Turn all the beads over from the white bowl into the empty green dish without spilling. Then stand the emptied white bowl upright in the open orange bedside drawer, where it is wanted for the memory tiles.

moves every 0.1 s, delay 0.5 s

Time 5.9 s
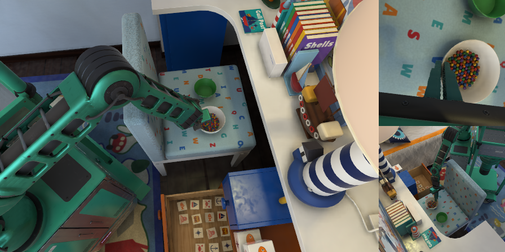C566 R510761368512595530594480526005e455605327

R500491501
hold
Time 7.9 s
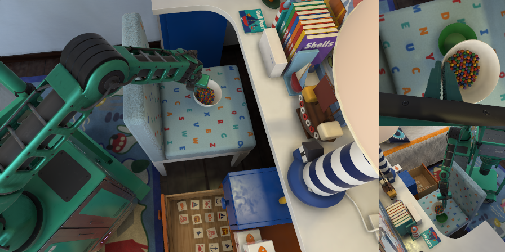C566 R505741405506596528596503470005e449602332

R503493529508515507500
R503495526508515507500
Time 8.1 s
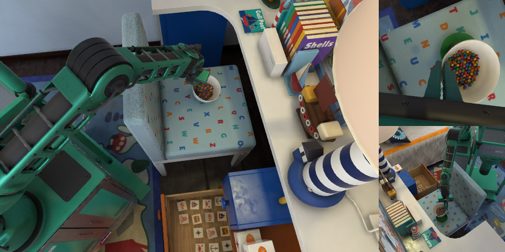C566 R505739413504595530591509459005e451605332

R505494524509515507500
R504494522510514506500
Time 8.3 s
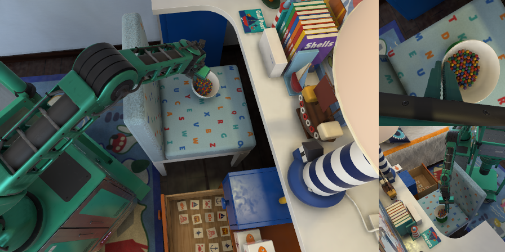C566 R505738421501594535582519447005e454611332

R505494520511515506500
R505494518511515506500
